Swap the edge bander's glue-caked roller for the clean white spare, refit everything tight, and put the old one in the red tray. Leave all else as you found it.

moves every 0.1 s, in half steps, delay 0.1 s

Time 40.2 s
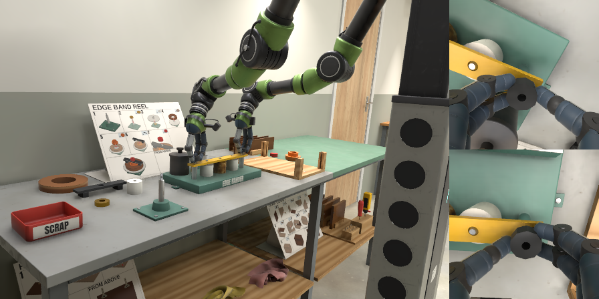C511 R524569599500600502543498590020t500481644i512519646m488518645e594486562 L481569551500600502471501404020t500518644i512483645m488480646e526480498

R502496499496336498500 L502496499499344498500
R502496499498336497500 L500496500499344498500
R502496499498336497500 L500496500501344497500
R502496499498336497500 L500496500501344497500
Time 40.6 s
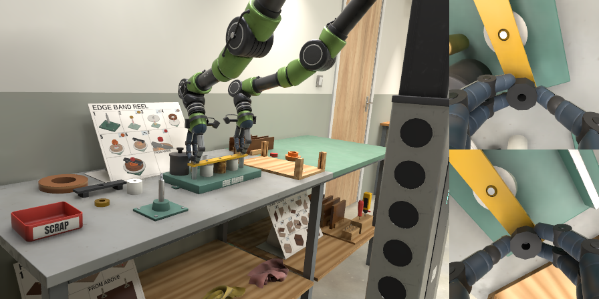C511 R524569600499600501457498590020t500481644i512518646m488518645e581477569 L481569551499600501552502415020t500518644i512483645m488480646e517473503

R502496499500336496500 L500496500501344497500
R502496499501336497500 L499496498501344497500
R501494497501334497500 L499494498502344496500
R501494497502334499500 L499494498503344498500
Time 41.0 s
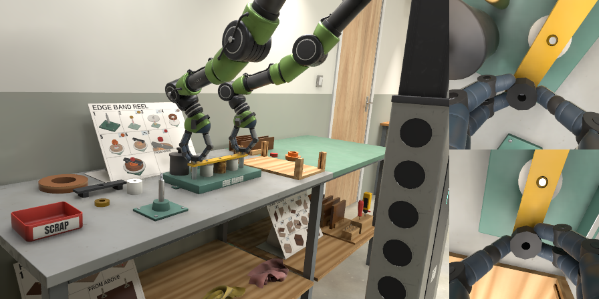C511 R524569600499600500403499524020t500481644i512518646m488518645e575475565 L481569551498600499598502481020t500518644i512483645m488480646e517478495

R501492497503334498500 L499492498503344498500
R501492497503358498500 L501492497503364498500
R502492496505404497500 L501492497503408498500
hold
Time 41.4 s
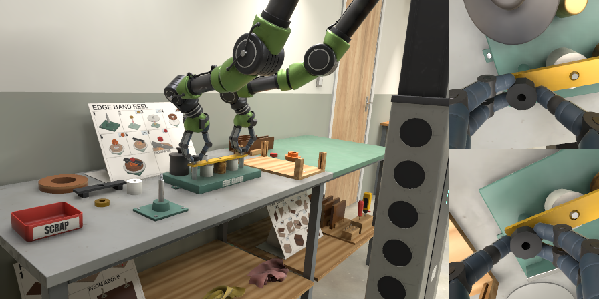C511 R524569600499600498419498441020t500481644i512518646m488518645e584483556 L481569552499600499581501559020t500518644i512483645m488480646e525486482

R501496497
L501498497
hold
hold
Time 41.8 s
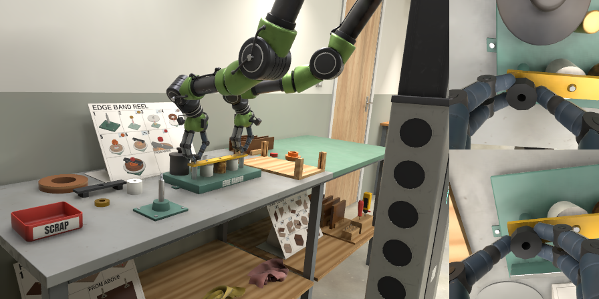C511 R524568600501600500433500425020t500481644i512518646m488518645e587485553 L481568552500600500567500574020t500518644i512483645m488480646e527488479

R502488496 L502488496
R502478496 L502478496
R502468496 L502468496
R502464496 L502464496
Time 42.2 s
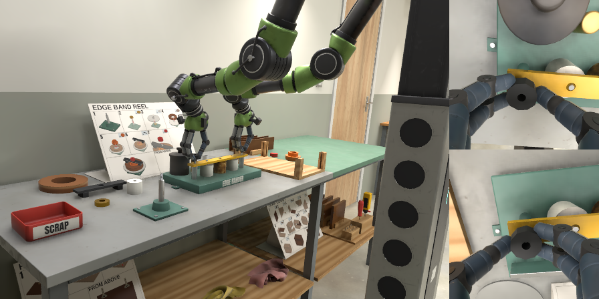C511 R524567600500600500434500425020t500481644i512519646m488518645e588486553 L481567551500600500567500575020t500518644i512483645m488480646e528489478

R509472492t500524489i500478491m500481492 L508472490t500472486m500527488
R518484488t500519492i500481493m500484494 L514484484
R535498477 L528498470
R548506467t500520492 L541506460
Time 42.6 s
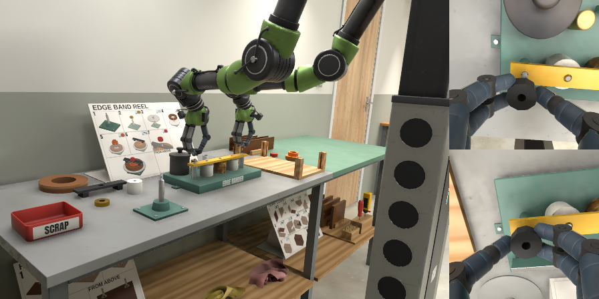C511 R525563599500600500434501425020t500481644i512519646m488518645e590487551 L481563550500600500567500575020t500518644i512483645m488480646e530489476

R553520464 L544520455
R549534466 L541534457
R534556476 L530556469
R520576487 L517574482
